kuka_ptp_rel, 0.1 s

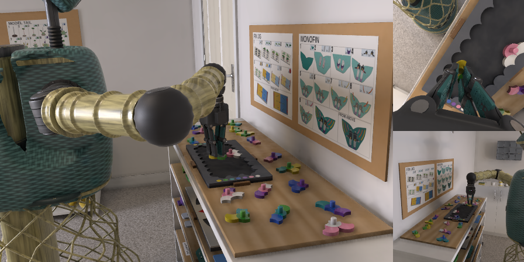R joints 100 60 87 133 -82 -91 141, 534 -203 89, 0 0 -100, 93 37 0, 12. Torso joints 532. Base. Camera 329 -1420 479, 12 96 -26, 99 -13 -5

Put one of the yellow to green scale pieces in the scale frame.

PTP_REL {A1 0.50, A2 3.03, A3 -0.61, A4 0.43, A5 -0.34, A6 -0.17, A7 0.10}
GRIP(0.0)
